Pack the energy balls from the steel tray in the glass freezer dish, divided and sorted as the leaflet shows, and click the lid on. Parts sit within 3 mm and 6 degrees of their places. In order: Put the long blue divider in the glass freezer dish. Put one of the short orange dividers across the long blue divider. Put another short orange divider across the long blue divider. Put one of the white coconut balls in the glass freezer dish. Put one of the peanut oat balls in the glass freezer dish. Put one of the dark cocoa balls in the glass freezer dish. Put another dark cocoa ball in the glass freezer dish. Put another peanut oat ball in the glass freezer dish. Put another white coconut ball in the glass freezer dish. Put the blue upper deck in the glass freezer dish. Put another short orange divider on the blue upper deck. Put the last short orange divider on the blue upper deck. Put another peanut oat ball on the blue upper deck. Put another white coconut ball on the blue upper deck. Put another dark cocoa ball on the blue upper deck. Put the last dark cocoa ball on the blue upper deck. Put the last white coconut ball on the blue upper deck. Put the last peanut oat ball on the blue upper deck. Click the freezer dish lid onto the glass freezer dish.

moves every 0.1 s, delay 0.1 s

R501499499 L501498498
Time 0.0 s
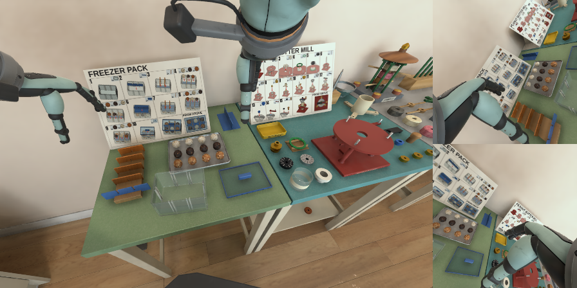C546 R512533316500600500518500598080t513490603i518589604m503590605e580488272 L432546318500600500482500402081t513510603i518411604m503410605e370531258

B500500504
B499499514
R501498498 B499497527
B499496540
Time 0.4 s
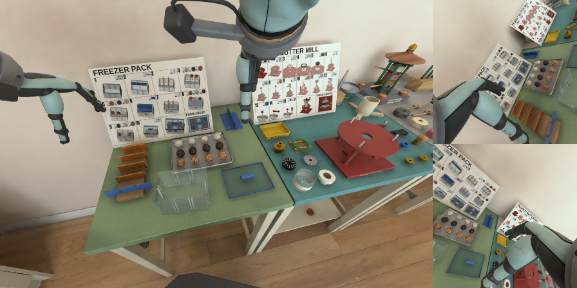C546 R512533316500600500518500598080t513490603i518589604m503590605e581488271 L432546318500600500482500402081t513510603i518411604m503410605e370530259

L501498498 B498495552
B498494561
B498493568
B497493572
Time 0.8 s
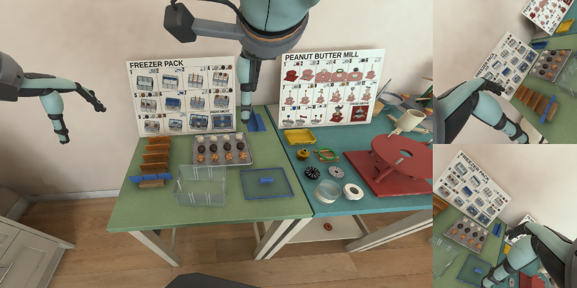C546 R512533315500600500518500598080t513490603i518589604m503590605e582488270 L432546318500600500482500402081t513510603i518411604m503410605e371531261

B497493573
B498493571
B498494567
B498494560
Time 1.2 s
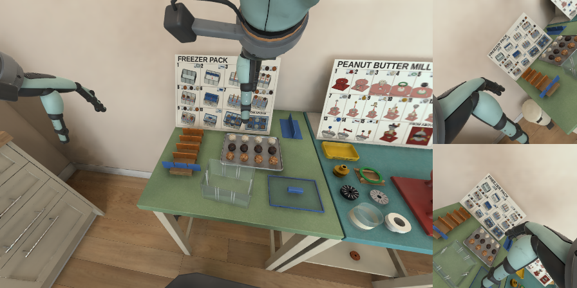C546 R512533316500600500518500598080t513490603i518589604m503590605e581488272 L432546318500600500482500402081t513510603i518411604m503410605e370531258

B498495550
B498496539
B499498526
B500499512
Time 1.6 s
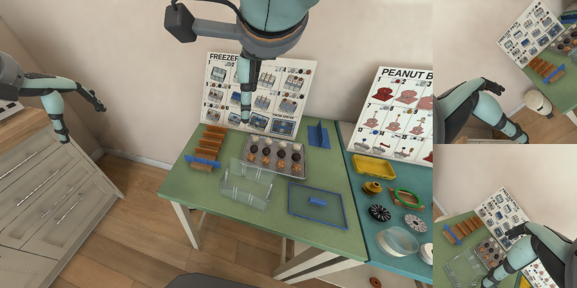C546 R512533316500600500518500598080t513490603i518589604m503590605e581488271 L432546318500600500482500402081t513510603i518411604m503410605e370531259

hold
hold
hold
hold
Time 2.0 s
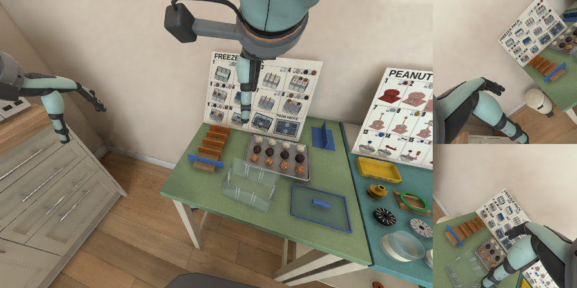C546 R512533316500600500518500598080t513490603i518589604m503590605e580488272 L432546318500600500482500402081t513510603i518411604m503410605e370530258

hold
hold
hold
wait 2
Li501500500
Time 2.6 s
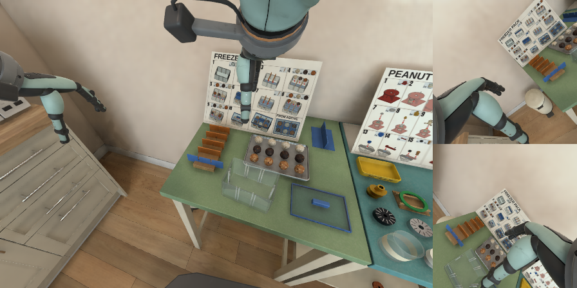C546 R512533316500600500518500598080t513490603i518589604m503590605e581488272 L432546318500600500482500402081t513510603i518411604m503410605e370531258

Li502500500m501500500
Lm502500500
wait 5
Rm500497500
Ri498500500m500480498
Ri496500500m501457483
Ri495500500m502452463
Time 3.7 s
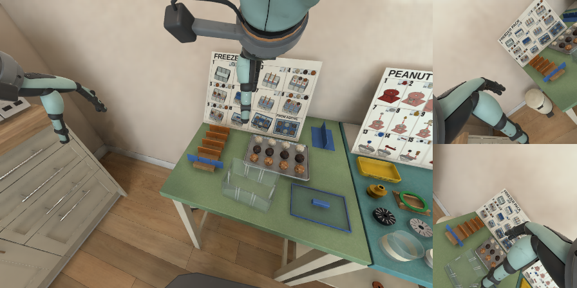C546 R512533316500600500518500598080t513490603i518589604m503585605e580488272 L432546318500600500482500402081t513510603i520411604m505410605e370531258

Rm501468462
Rm501487475
hold
Rm500499495
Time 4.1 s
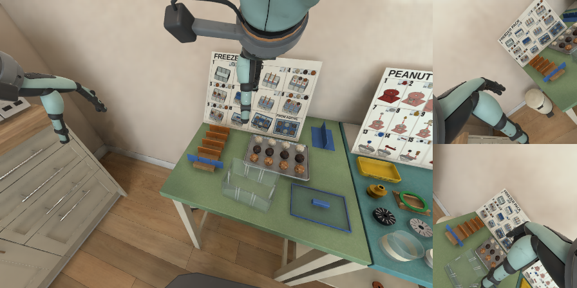C546 R512533316500600500518500598060t513490603i513587604m505538567e580488272 L432546318500600500482500402081t513510603i520411604m505410605e370531258

hold
Le500503503
Le500508507
Le500512510
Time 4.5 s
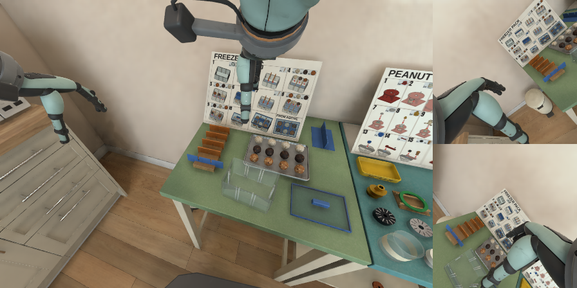C546 R512533316500600500518500598060t513490603i513587604m505537563e580488272 L432546318500600500482500402081t513510603i520411604m505410605e370531258

Le501513512
Le501515513
Le502517515
R505499498t500503501i500496501 L504500499t500497501i500507501m500504500e504512515
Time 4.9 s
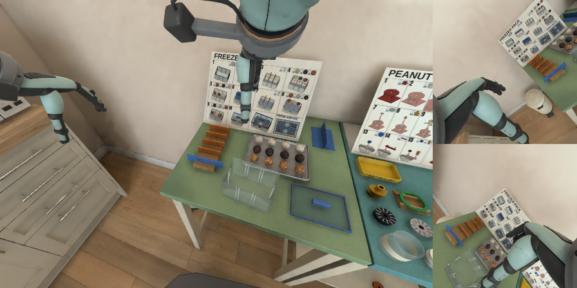C546 R512533316500600500518500598060t513490603i513587604m505537563e581488272 L432546318500600500482500402081t513510603i520411604m505410605e370537263

R516502499t500509501i500490501 L514505504t500491501i500512501m500509500e505500514
R528506500t500511501i500488500 L525509509500501500500t500489501i500514501m500512500
R540509501t500512500i500491499 L534514514500502500500t500488500i500512500m500512500e511482519
R547511501t500511500i500492499 L539518517t500489500i500511500m500512500e514497533
